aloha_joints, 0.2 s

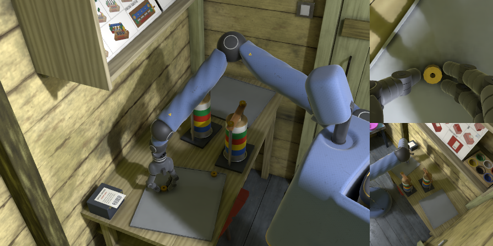R joints 112 -5 -125 96 -51 18 -58, 692 196 35, 0 1 -100, -38 -92 -1, 32, tips 0 -28 176, 15 27 178, -15 26 178. Torso joints 637. Base. Camera -272 932 1432, 56 -52 -65, -71 -70 -5
[1.953, -0.080, -2.182, 1.668, -0.895, 0.315, -1.009, 0.21, 0.000, -0.028, 0.176, 0.015, 0.027, 0.178, -0.015, 0.026, 0.178, 0.637, 0.000, 0.000, 0.000]

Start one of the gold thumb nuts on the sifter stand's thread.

[1.947, -0.080, -2.184, 1.668, -0.893, 0.309, -1.009, 0.17, 0.000, -0.024, 0.176, 0.015, 0.023, 0.178, -0.015, 0.022, 0.178, 0.637, 0.000, 0.000, 0.000]
